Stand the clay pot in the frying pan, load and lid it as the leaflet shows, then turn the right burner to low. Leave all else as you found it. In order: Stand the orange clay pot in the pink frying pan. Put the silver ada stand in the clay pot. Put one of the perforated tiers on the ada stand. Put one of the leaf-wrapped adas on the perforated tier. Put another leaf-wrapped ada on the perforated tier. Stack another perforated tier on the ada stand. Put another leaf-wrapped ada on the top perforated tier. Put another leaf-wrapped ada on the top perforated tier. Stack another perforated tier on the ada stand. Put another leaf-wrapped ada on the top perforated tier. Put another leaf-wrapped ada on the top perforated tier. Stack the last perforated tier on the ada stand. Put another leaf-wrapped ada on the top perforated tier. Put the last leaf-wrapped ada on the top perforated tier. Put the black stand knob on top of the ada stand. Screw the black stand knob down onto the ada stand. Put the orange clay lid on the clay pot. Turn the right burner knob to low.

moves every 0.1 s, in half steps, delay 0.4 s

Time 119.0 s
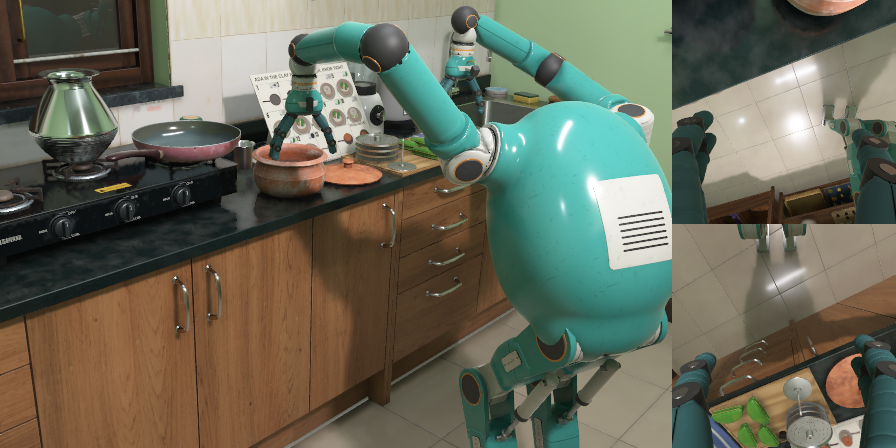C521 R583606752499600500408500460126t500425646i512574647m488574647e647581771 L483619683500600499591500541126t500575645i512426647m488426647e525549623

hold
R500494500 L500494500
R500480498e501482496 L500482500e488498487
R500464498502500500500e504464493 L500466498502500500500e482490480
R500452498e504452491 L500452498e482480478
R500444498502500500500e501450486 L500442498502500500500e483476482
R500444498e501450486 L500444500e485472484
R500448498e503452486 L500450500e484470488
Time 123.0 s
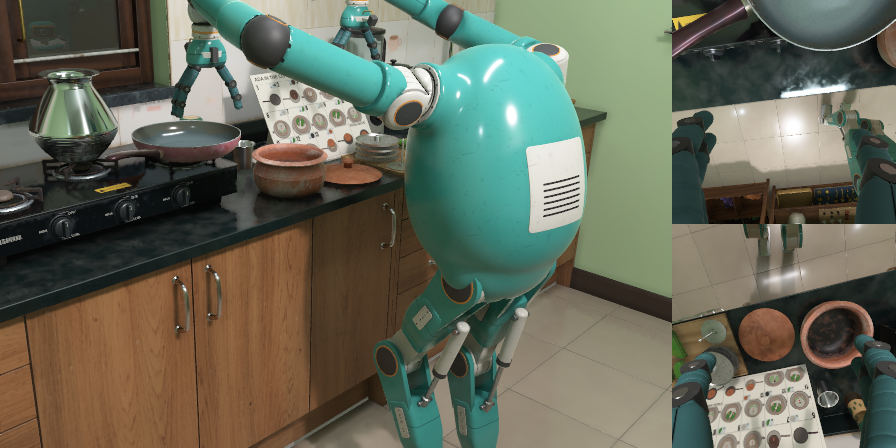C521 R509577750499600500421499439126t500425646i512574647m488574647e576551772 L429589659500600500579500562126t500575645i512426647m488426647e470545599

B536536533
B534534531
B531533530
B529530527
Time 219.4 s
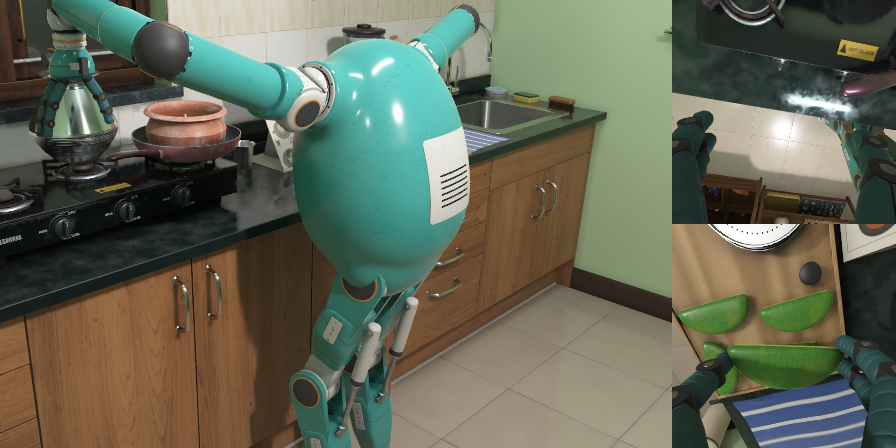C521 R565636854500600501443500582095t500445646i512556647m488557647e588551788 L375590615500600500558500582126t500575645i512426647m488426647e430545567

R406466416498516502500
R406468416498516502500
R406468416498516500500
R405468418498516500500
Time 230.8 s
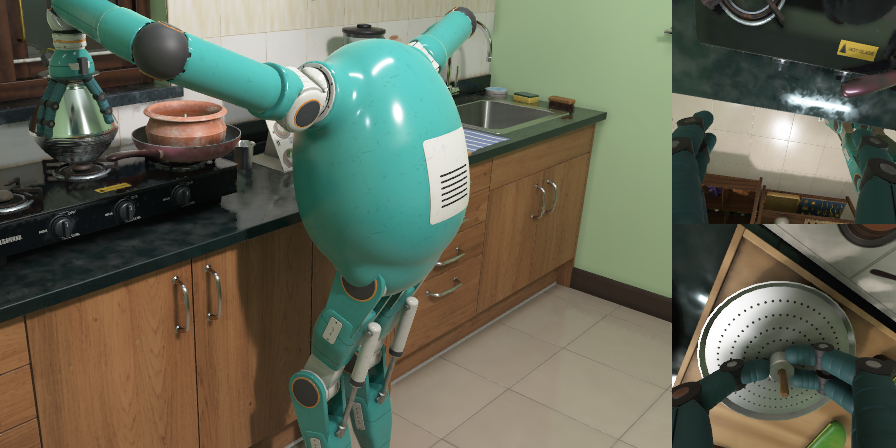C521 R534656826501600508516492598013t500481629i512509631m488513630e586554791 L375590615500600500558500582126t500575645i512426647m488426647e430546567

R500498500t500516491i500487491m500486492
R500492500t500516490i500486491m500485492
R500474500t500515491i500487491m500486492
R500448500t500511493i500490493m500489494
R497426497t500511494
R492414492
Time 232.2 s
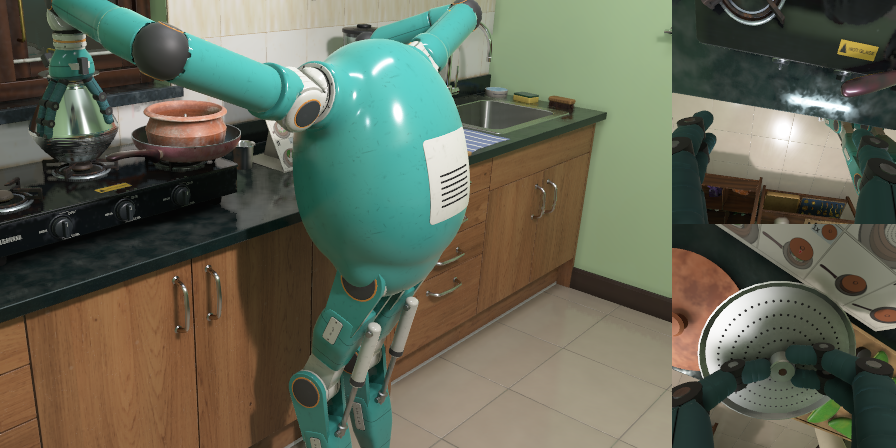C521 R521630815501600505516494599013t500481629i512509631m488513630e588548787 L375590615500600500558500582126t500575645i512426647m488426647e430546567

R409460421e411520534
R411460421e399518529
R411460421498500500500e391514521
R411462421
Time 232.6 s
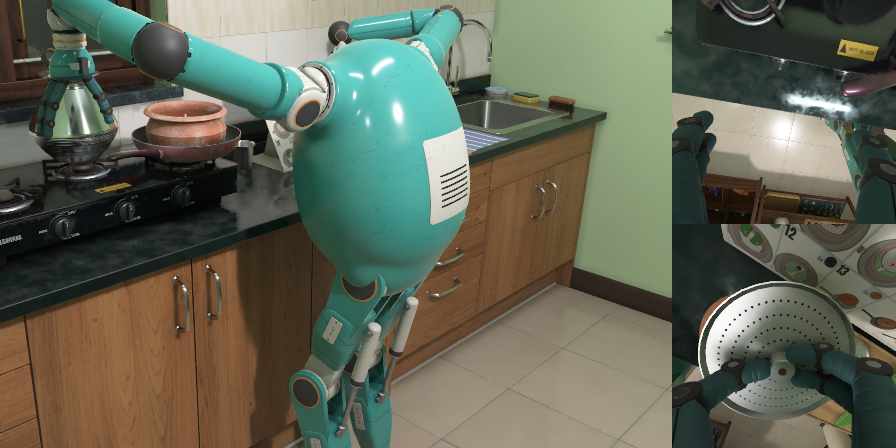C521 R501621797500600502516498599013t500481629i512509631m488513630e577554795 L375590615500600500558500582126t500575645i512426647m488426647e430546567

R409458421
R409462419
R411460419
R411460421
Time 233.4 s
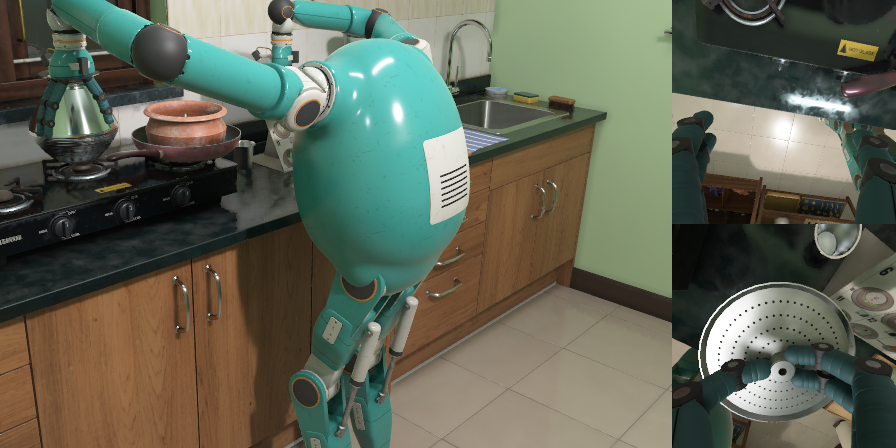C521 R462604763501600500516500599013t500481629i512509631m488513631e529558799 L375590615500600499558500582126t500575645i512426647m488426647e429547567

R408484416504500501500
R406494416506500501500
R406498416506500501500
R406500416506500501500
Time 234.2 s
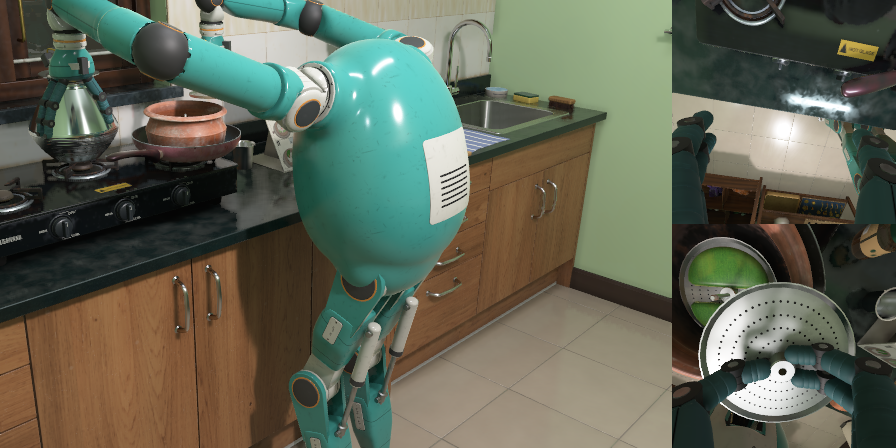C521 R422595727502600504517496598013t500481629i512509631m488513631e484551768 L375590615500600499558500582126t500575645i512426647m488426647e430546567

R489532494
R498518502
hold
hold
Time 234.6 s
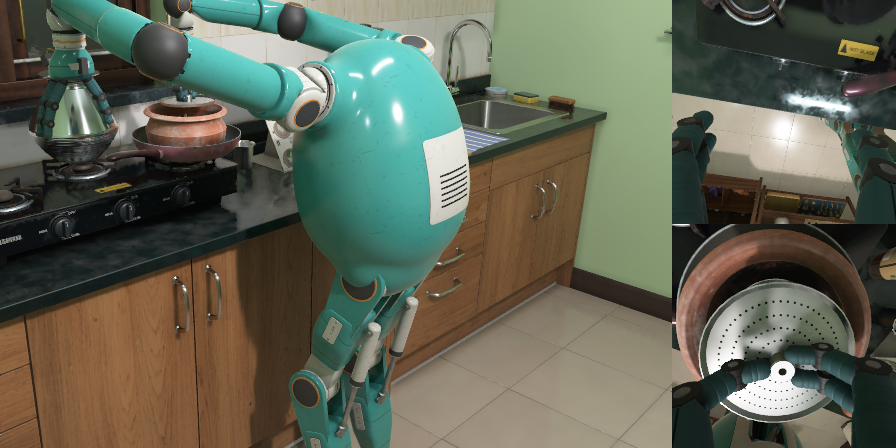C521 R408597714502600508517492598013t500481629i512509631m488513631e472551746 L375590615500600500558500582126t500575645i512426647m488426647e430546567

hold
R500502500502500500500
R498506502504500501500
R496508501506500501500i500488493m500483489
R498510502
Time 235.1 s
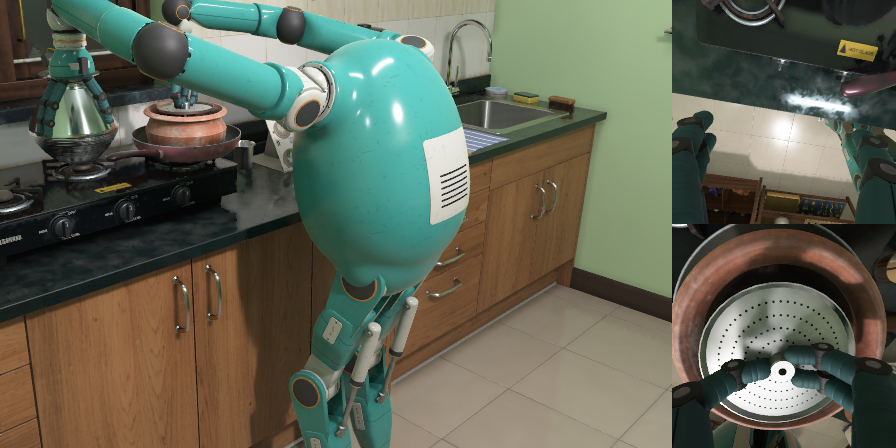C521 R408601714501600507517492598013t500481629i512509631m488513631e471554746 L375590615500600500558500582126t500575645i512426647m488426647e430546567

R500510502502500502500
R500510502
R500510500500500500500
R500512500e500500500
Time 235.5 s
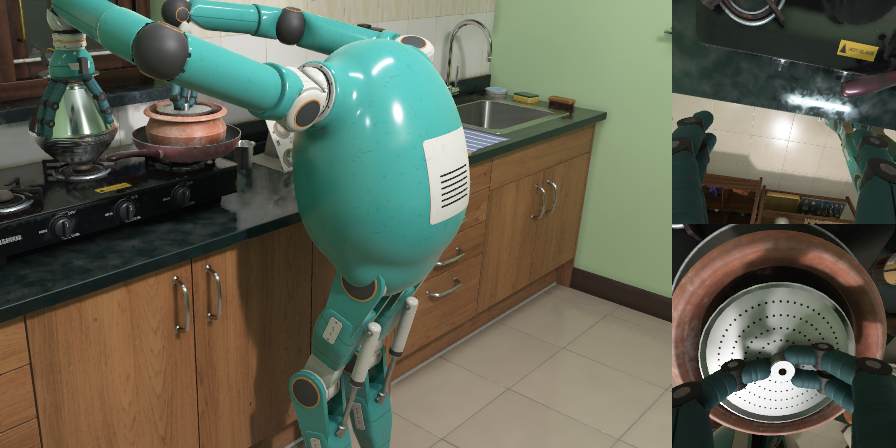C521 R407602714501599510517490598013t500481629i512509631m488513631e471554745 L375590615500600500558500582126t500575645i512426647m488426647e430546567

R500512500
R500510500
R500510500
R500512500
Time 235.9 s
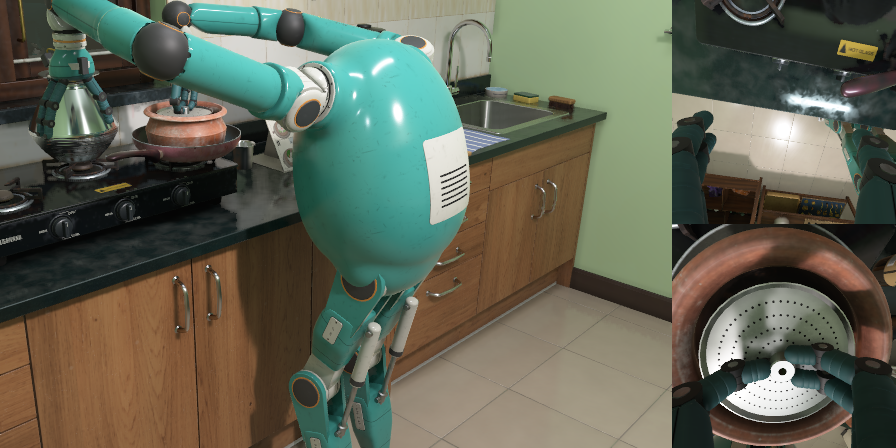C521 R407604715500599511517489598013t500481629i512509631m488513631e471555745 L375590615500600500558500582126t500575645i512426647m488426647e430546567

R500510500
R500510500
R500510500
R500512500
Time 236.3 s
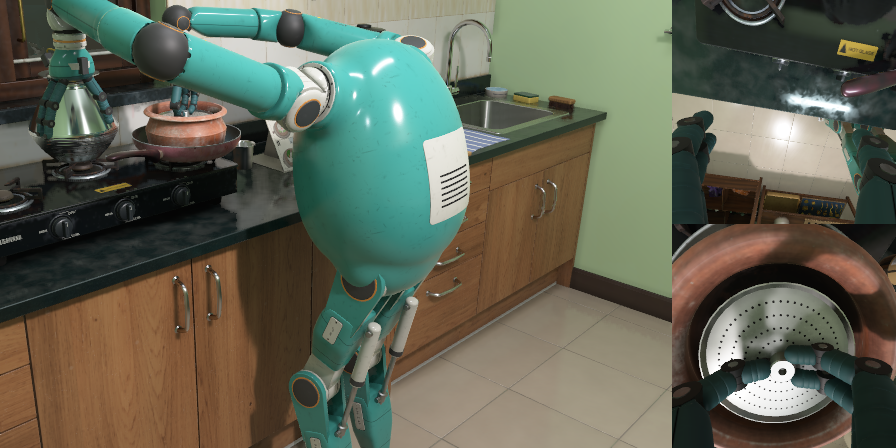C521 R407607715500599511517489598013t500481629i512509631m488513631e471556746 L375590615500600500558500582126t500575645i512426647m488426647e430546567

R500510500
R500510500
R500510500
R500512500
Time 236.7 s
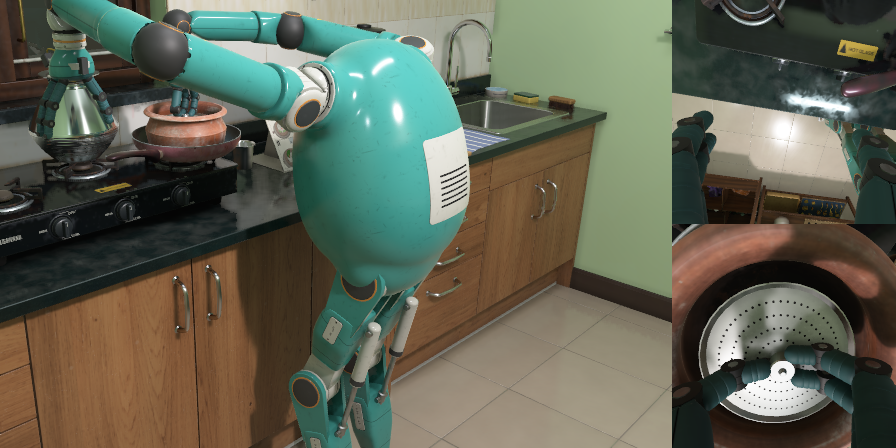C521 R407609715500599511517489598013t500481630i512509631m488513631e471557746 L375590615500600500558500582126t500575645i512426647m488426647e430546567

R500512500i500489494m500483488
R500510500
R500510500
R500508500
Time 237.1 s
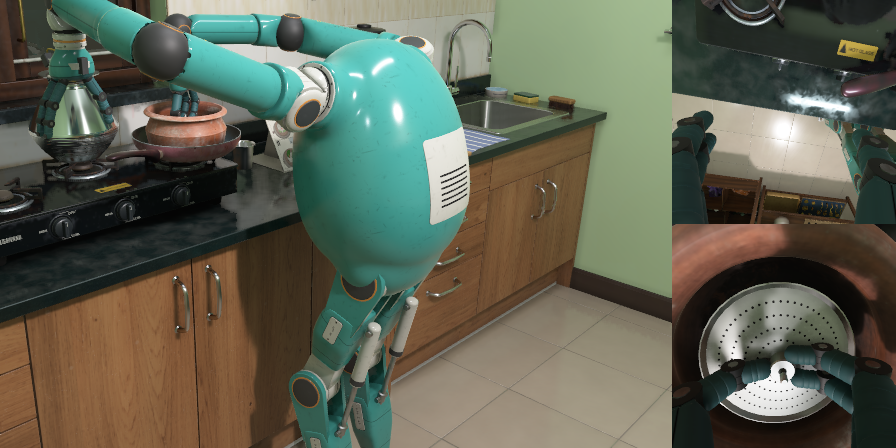C521 R407612715500599511517489598013t500481629i512509631m488513631e471558747 L375590615500600500558500582126t500575645i512426647m488426647e430546567

hold
hold
R500500500500498500500t500513493i500491495m500486491
R500500500500494500500t500505498i500497499m500494497
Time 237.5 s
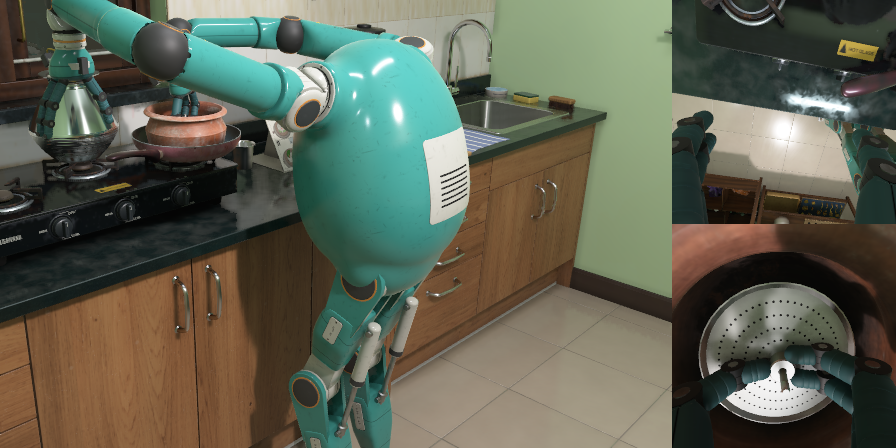C521 R407614715500599511517489598013t500481630i512509631m488513630e471560747 L375590615500600500558500582126t500575645i512426647m488426647e430546567

R500500500500492500500t500499500i500501500m500501500
R500494500500494500500t500498500i500502500m500502500
R500466500496502499500t500496500i500504500m500504500
R502434502490508500500t500496500i500505500m500504500
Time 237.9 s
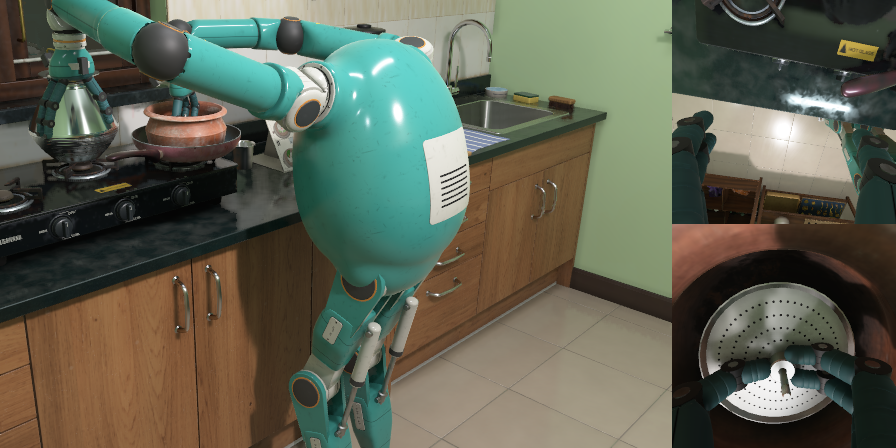C521 R407615715500599511516489598013t500481630i512509631m488513631e471560747 L375590615500600500558500582126t500575645i512426647m488426647e430546567

R508406510485506501500t500490500i500516500m500511500
R522400521486500499500t500486503i500520501m500518502e522450529
R553432548490494500500t500484510i500527512m500524513e541464573
R584476576496488499500t500475515i500523513m500522514e561492612
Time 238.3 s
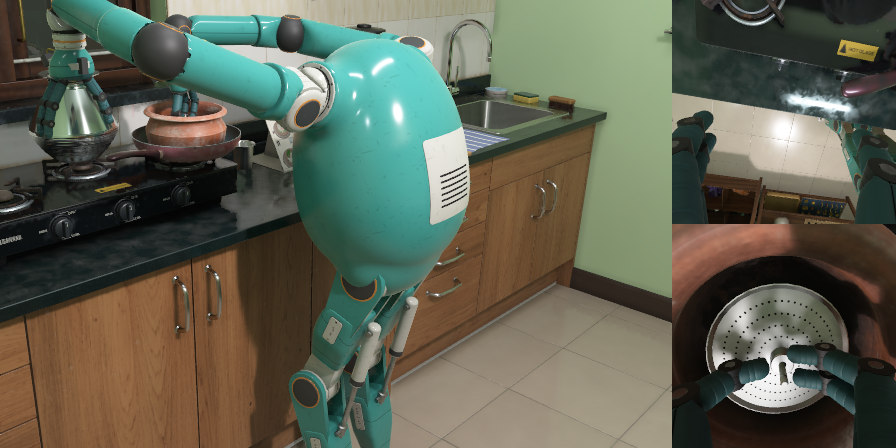C521 R407610715500600509514491599018t500478630i512511632m488515631e471559747 L375590615500600500558500582126t500575645i512426647m488426647e430546567

R597500589498486500500t500473512i500529512m500528512e574508621
R601506590498486498500t500477506i500519505m500519505e580510610
R600506587500486498500t500488502i500516502m500516502
R600510587500486498500t500495500
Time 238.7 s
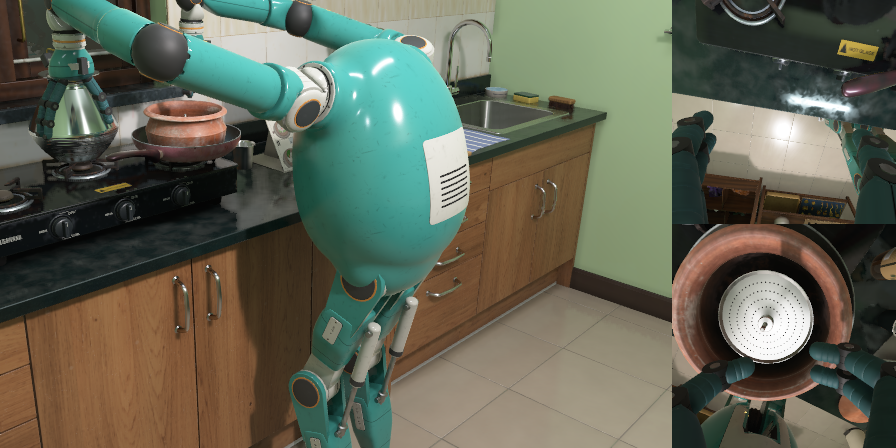C521 R415593722499600500513500599055t500463636i512535638m488536638e476550756 L375590615500600500558500582126t500575645i512426647m488426647e430546567

R600518587500486498500i500505500
R598526587500486498500
R596532587498486498500
R596532585498486498500
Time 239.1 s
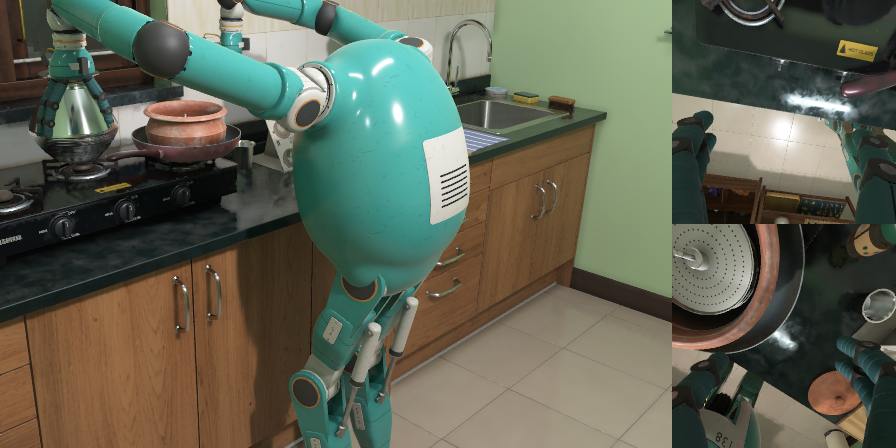C521 R437594741499600500502500600105t500437646i512559647m488559647e494552780 L375590615500600500558500582126t500575645i512426647m488426647e430545567

R596532585500486498500
R596532585500486498500e628504524
R596532585500486498500e630498512
R596532585500486500500e629494500
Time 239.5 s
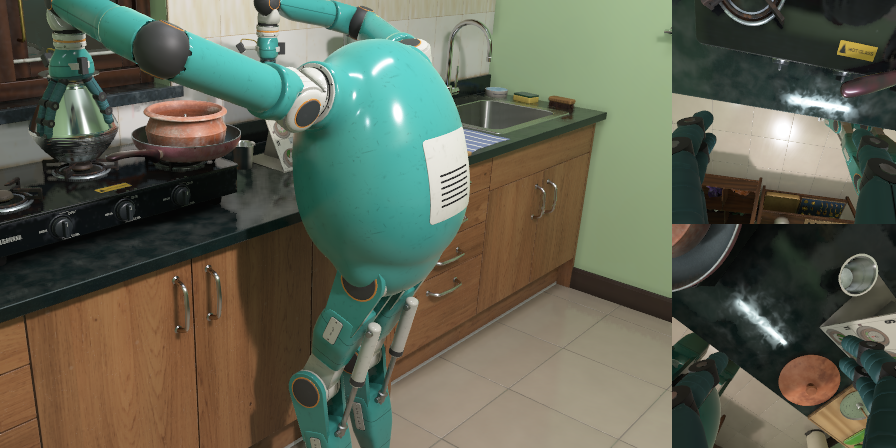C521 R458600760499600500492500600108t500437646i512562647m488562647e517556796 L375590615500600500558500582126t500575645i512426647m488426647e430545567

R594534584500486500500e625490489
R594532584500486500500
R596530585500486498500
R596532585500486498500
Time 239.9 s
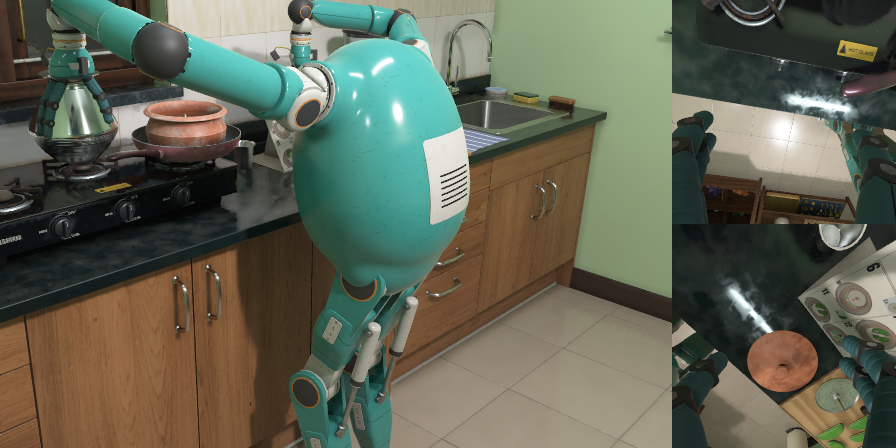C521 R479607778500600500481500598108t500437646i512562647m488562647e545558802 L375590615500600500558500582126t500575645i512426647m488426647e430546567

R594532584500488500500
R594532584500488500500
R596530585500486500500
R596532585500484500500
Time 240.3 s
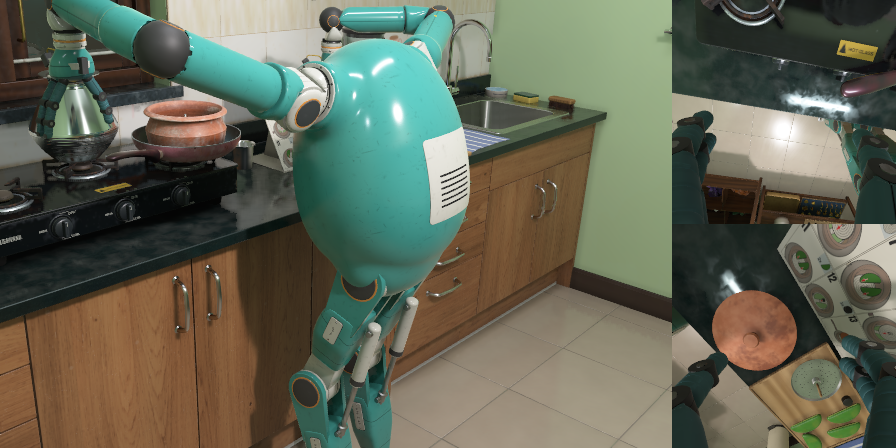C521 R500614797500600500471500596108t500437646i512562647m488562647e571555797 L375590615500600500558500582126t500575645i512426647m488426647e430545567

R594532584500486500500
R594532584502486500500
R594532586502486500500
R596532585500486500500
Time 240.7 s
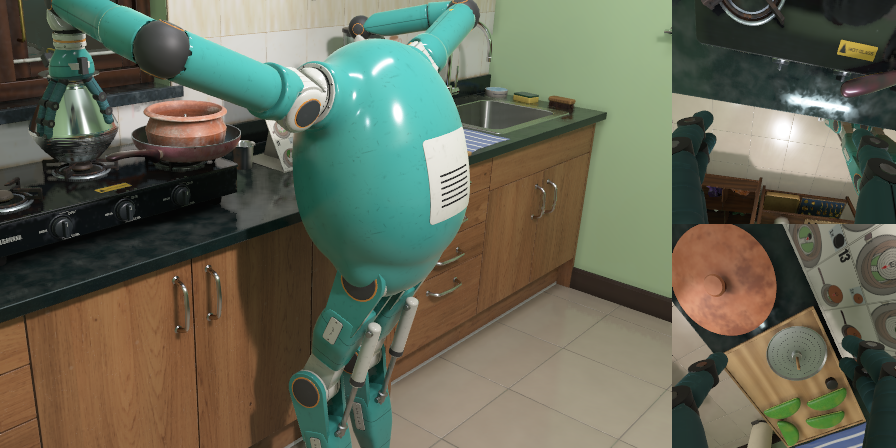C521 R520620815500600499462500592108t500437646i512562647m488562647e587548788 L375590615500600500558500582126t500575645i512426647m488426647e430545567

R596532585500486498500
R594532584502486498500
R594532584502486500500
R593534582502486500500
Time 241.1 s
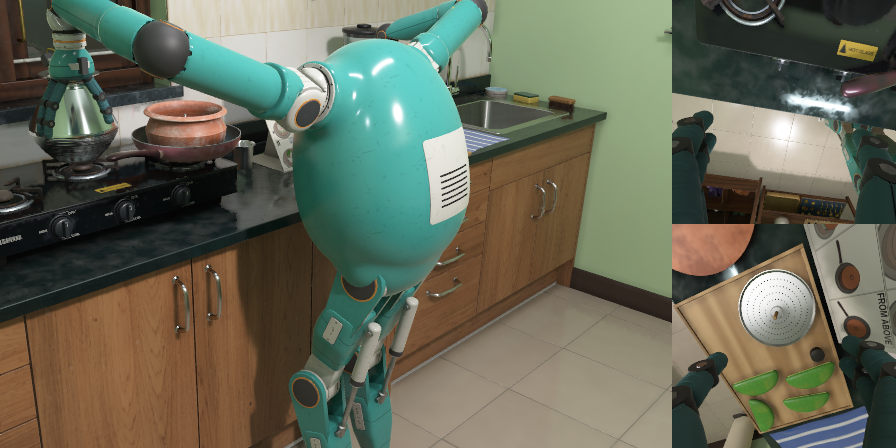C521 R541627834500600500453500588108t500437646i512562647m488562647e591545784 L375590615500600500558500582126t500575645i512426647m488426647e430545567

R580546573502488500500
R561558556500490498500
R536562532500494498500
R513554513
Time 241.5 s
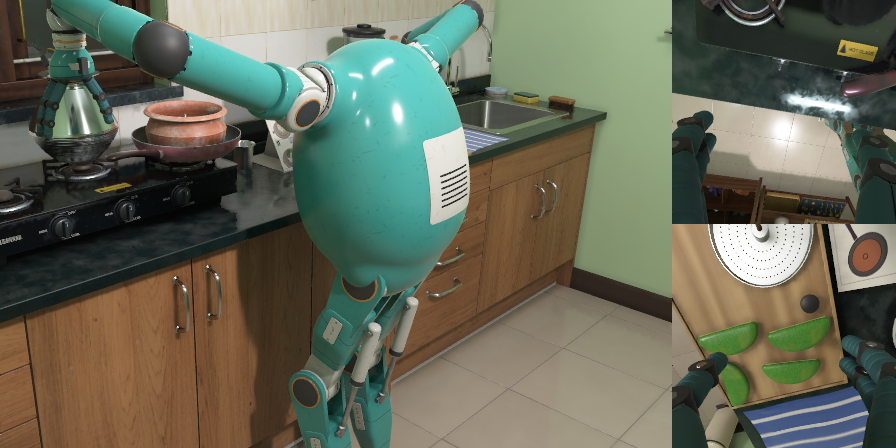C521 R562634852500600500444500583108t500437646i512562647m488562647e589549787 L375590615500600500558500582126t500575645i512426647m488426647e430545567

R503532503
hold
hold
hold
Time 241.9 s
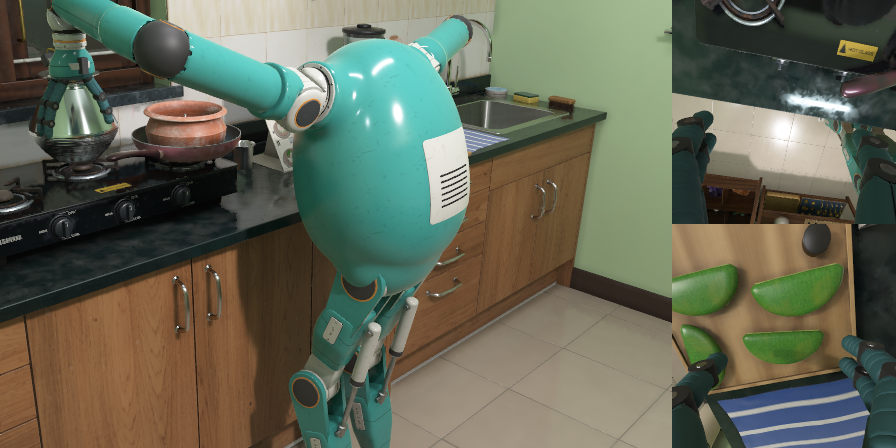C521 R573646862500600499439501579108t500437646i512562647m488562647e584560793 L375590615500600500558500582126t500575645i512426647m488426647e430545567

R500518500
R502536500502498500500e490514506
R502542500e488516508 Le498506500
R500534500
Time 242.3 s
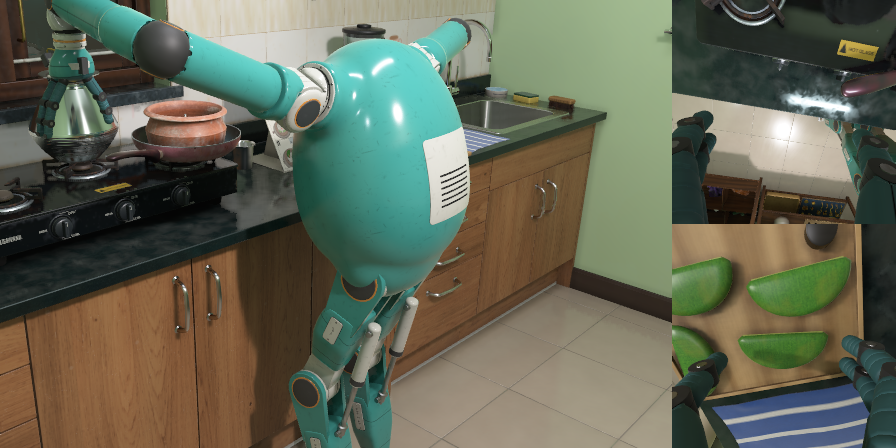C521 R574649862500600500439500579108t500437646i512562647m488562647e583562794 L375590615500600500558500582126t500575645i512426647m488426647e430545567

R500522500
hold
R500502500
hold
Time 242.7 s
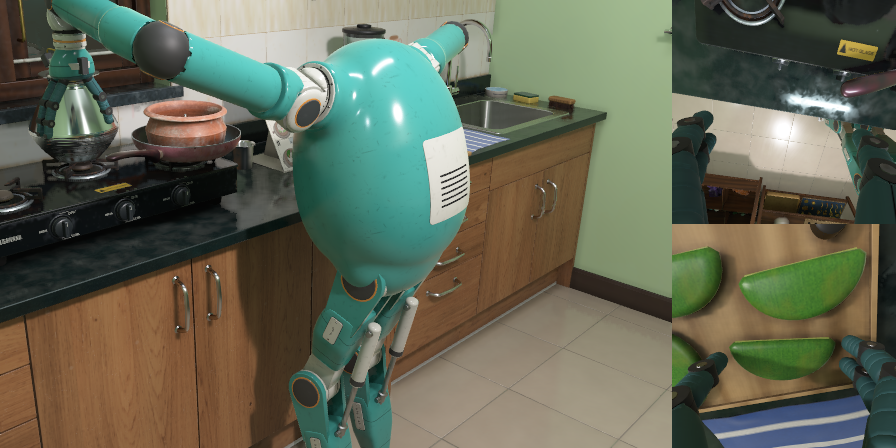C521 R574656862500600501438500579108t500437646i512562647m488562647e582564795 L375590615500600500558500582126t500575645i512426647m488426647e430545567

hold
Rm500501500
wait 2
R500502500498500500500t500507500i500493500m500494500
R500504500496500499500i500499500m500499500
Rt500505501i500496501m500496501
Rt500507501i500494501m500493501
Rt500508502i500490502m500491502
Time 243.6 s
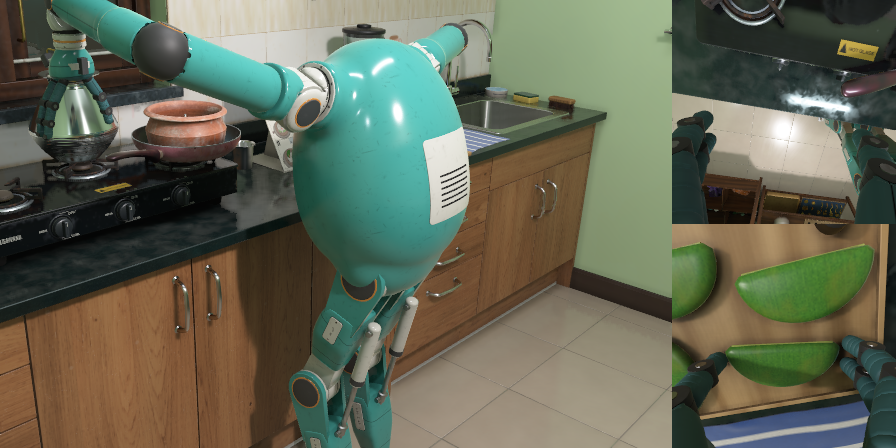C521 R574657862500600501438499579109t500437646i512562647m488563647e581566795 L375590615500600500558500582126t500575645i512426647m488426647e430546567

hold
Rt500508500i500490501m500491501
Rt500507500i500493501
Rt500507500
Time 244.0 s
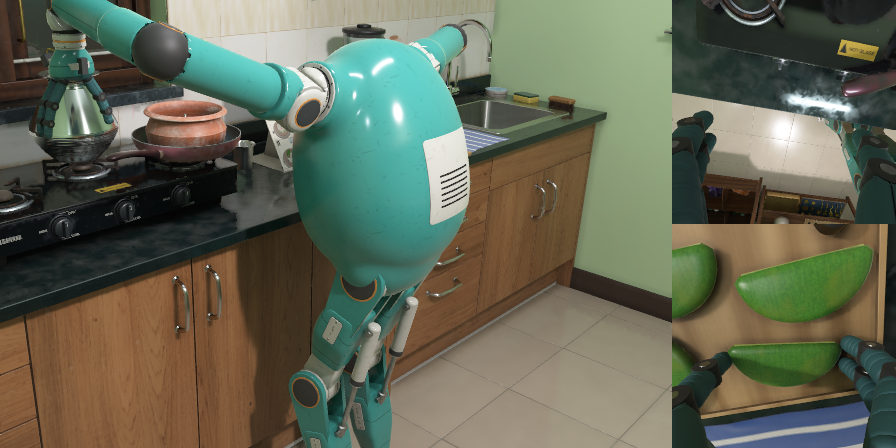C521 R574657862500600500438500579102t500442646i512561647m488561647e581566796 L375590615500600500558500582126t500575645i512426647m488426647e430546567

Rt500508501i500492501m500492501
Rm500491501
hold
hold
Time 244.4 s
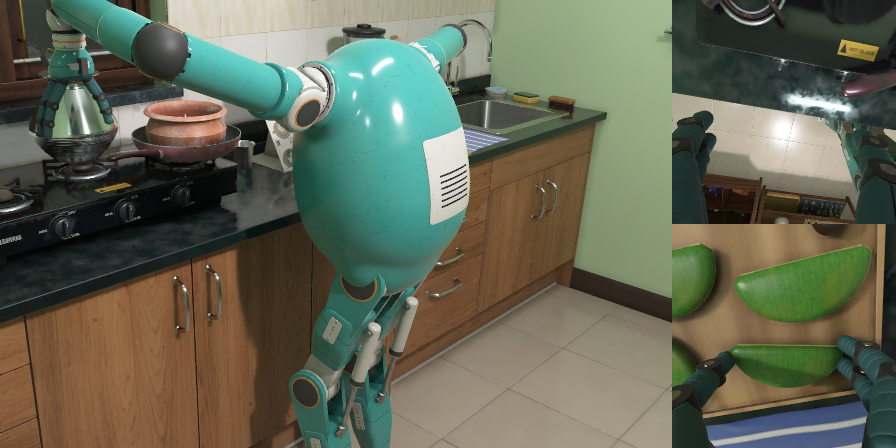C521 R574657863500600500438499579097t500445646i512558647m488558647e581566796 L375590615500600500558500582126t500575645i512426647m488426647e430546567

hold
R503500497
R503488495496502499500
R503460497
R498432498t500509500
R485418484
R462420467500502498500
R436438445500504498500
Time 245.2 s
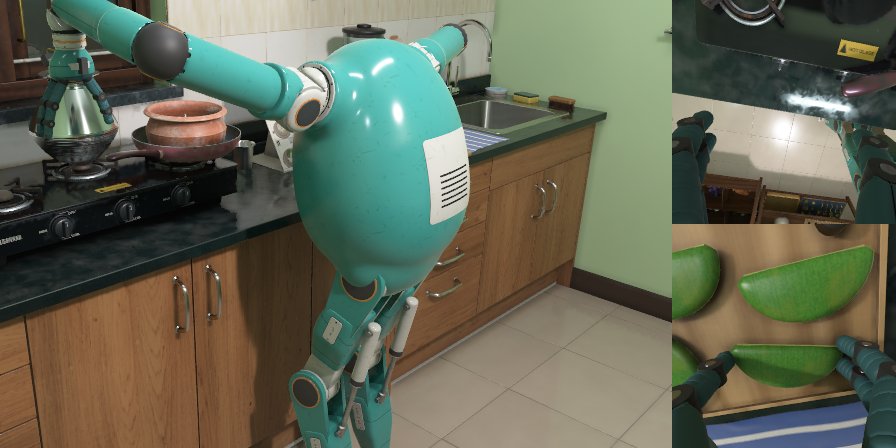C521 R574656862500600499439501579096t500444647i512557647m488558647e581566795 L375590615500600500558500582126t500575645i512426647m488426647e430546567

R416456426498506500500
R408464416498506500500
R406466416500506500500
R406466416500506502500
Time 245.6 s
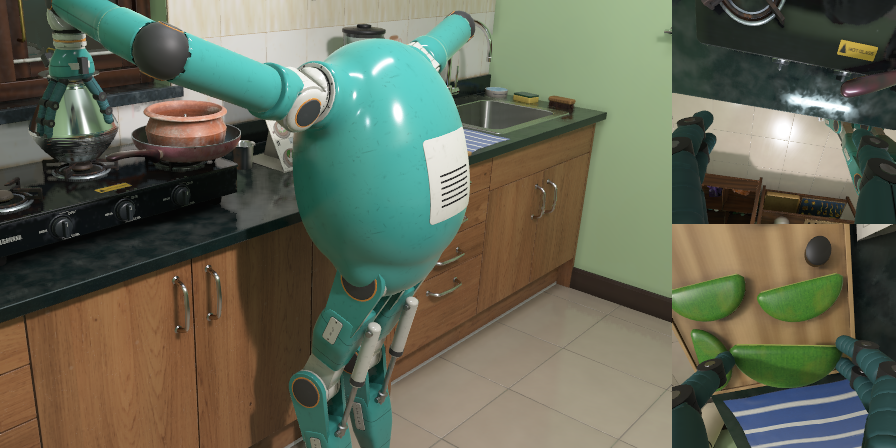C521 R570640858500600499440501580096t500444646i512557647m488558647e586555791 L375590615500600500558500582126t500575645i512426647m488426647e430546567

R404466415498506502500
R406468416498506500500
R404468415498506500500
R404466415498506502500
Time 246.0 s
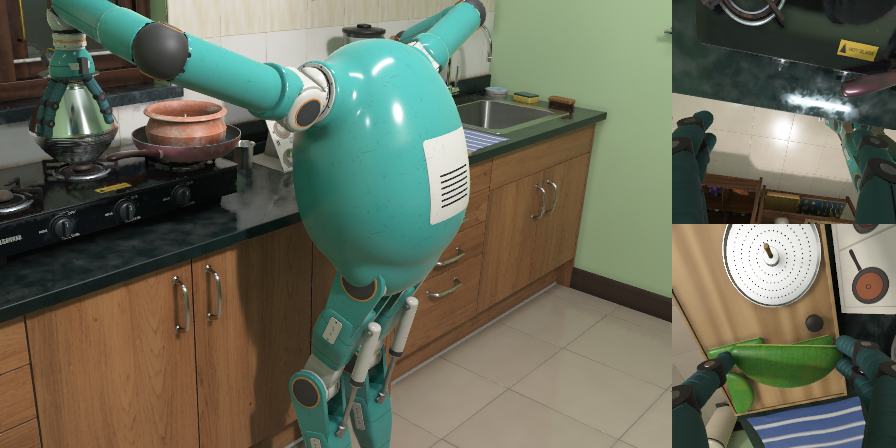C521 R551632841501600500443501582096t500444646i512557647m488558647e591547785 L375590615500600500558500582126t500575645i512426647m488426647e430546567

R406468416498508502500
R406468416500508500500
R406468416500506500500
R406468416498506500500e436528541
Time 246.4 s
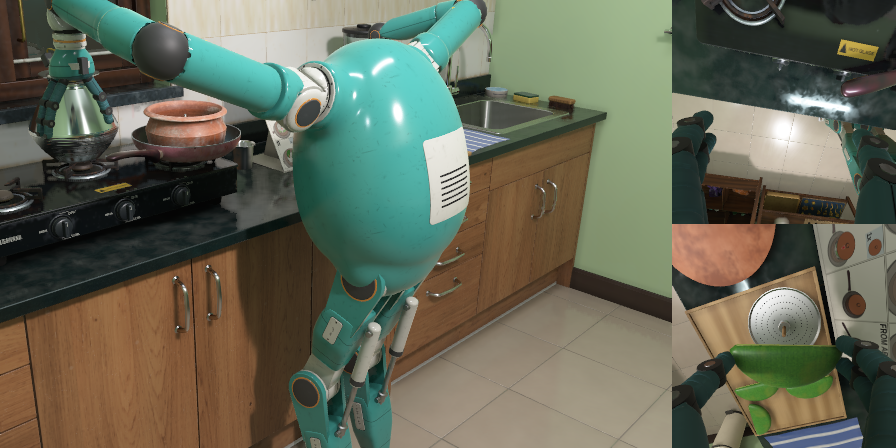C521 R530625823501600499447501584096t500444646i512557647m488558647e590546785 L375590615500600500558500582126t500575645i512426647m488426647e430546567

R405466418498506500500
R406466416500506500500
R406470416500506500500
R406468416500506502500
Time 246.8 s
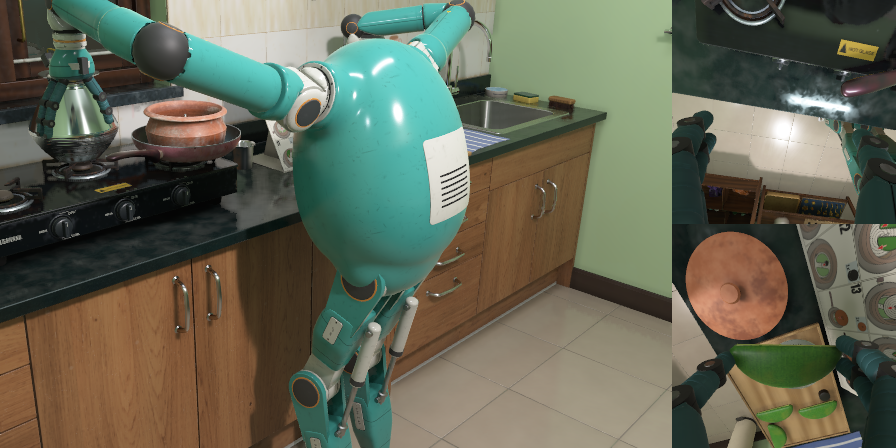C521 R510617805500600500451501587096t500444646i512557647m488558647e582551791 L375590615500600500558500582126t500575645i512426647m488426647e430546567

R406466414498506502500
R408466414498506500500e372502503
R408468414500506500500e371494490 Le502496500
R406468414500506500500e372490478
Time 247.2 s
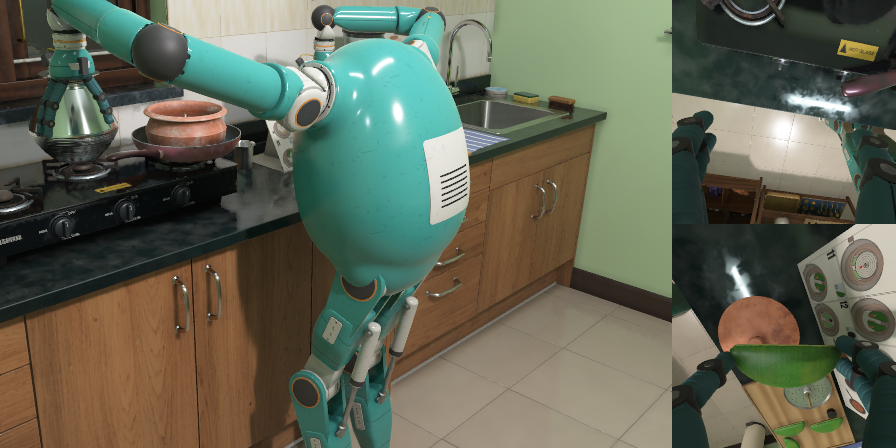C521 R489610786501600499455501589096t500444646i512557647m488558647e562557800 L375590615500600499558500582126t500575645i512426647m488426647e429546567

R406466414500506502500
R406470414500506500500
R406472414500506500500
R405480411500506498500
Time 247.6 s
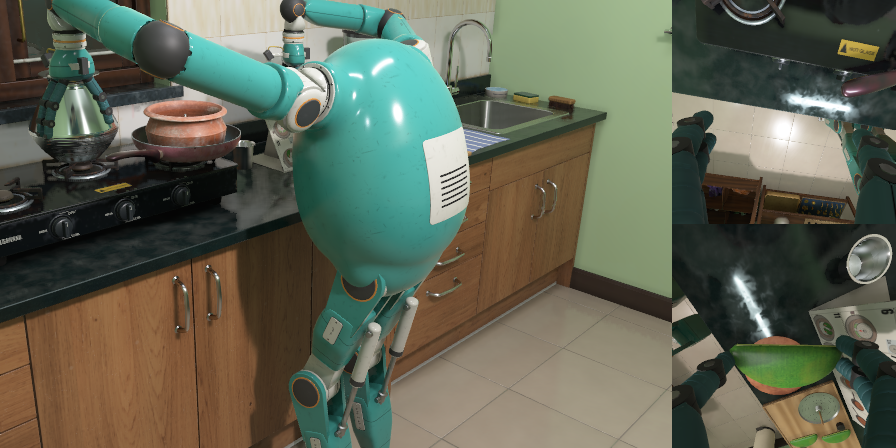C521 R469603768501600499459501591096t500444646i512557647m488558647e535558801 L375590615500600499558500582126t500575645i512426647m488426647e430545567

R405488411503506497500e395470418
R405494411503506495500e405462403
R405498411503506495500e409474394
R406500414503506495500e415490385
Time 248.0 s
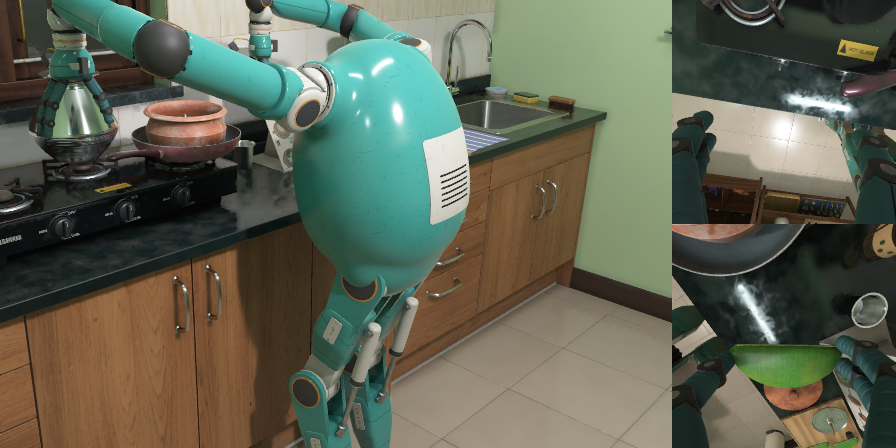C521 R449596749501600499463502593096t500444646i512557647m488558647e508555791 L375590615500600499558500582126t500575645i512426647m488426647e430545567

R415502422501506494500e425500383
R432498438501504496500
R452502457500502498500
R476500480
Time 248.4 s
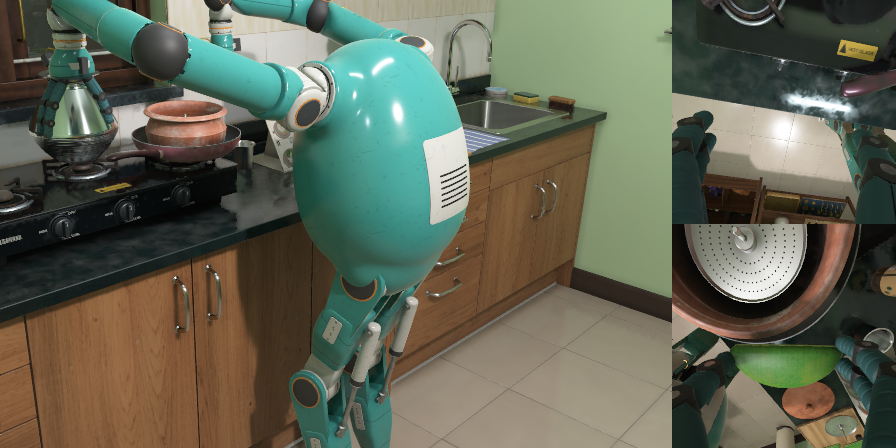C521 R428594730506600501468501595096t500444646i512557647m488558647e486549770 L375590615500600500558500582126t500575645i512426647m488426647e430546567

R493500496
hold
hold
R500524500
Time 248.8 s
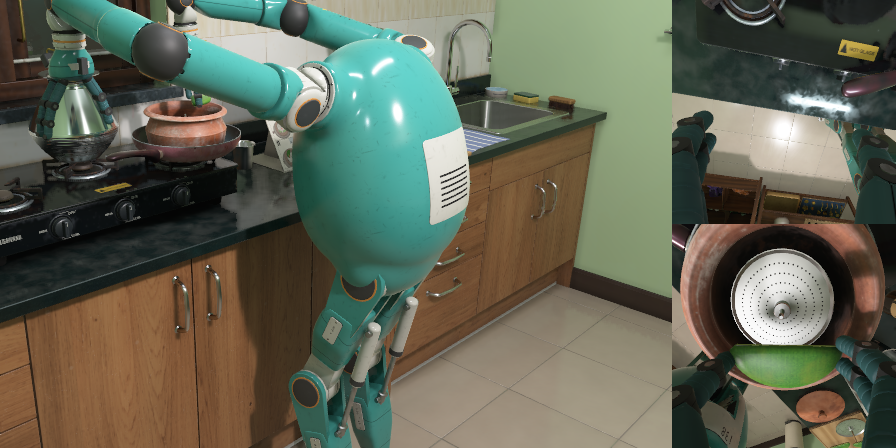C521 R413595716510599501471502596096t500444646i512557647m488558647e473549748 L375590615500600500558500582126t500575645i512426647m488426647e430546567

R502548498
R502554498
R502544500
R504538499
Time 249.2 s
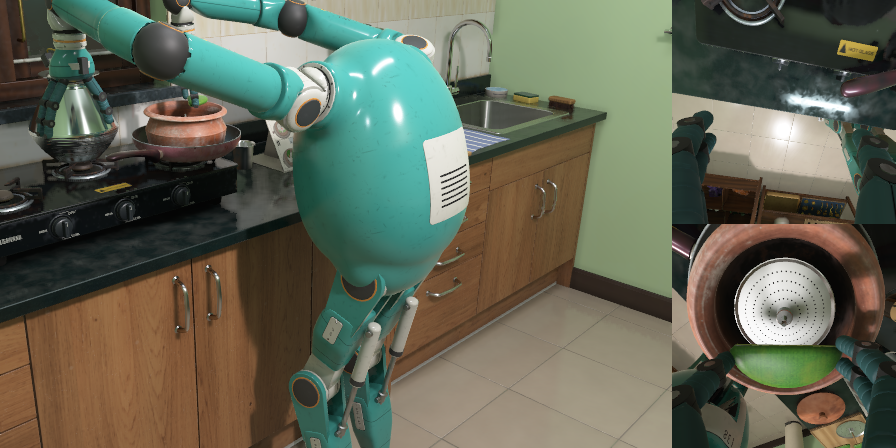C521 R412595715510600501471501596096t500444646i512557647m488558647e473549746 L375590615500600500558500582126t500575645i512426647m488426647e430546567

R504534499
R502520500
hold
hold
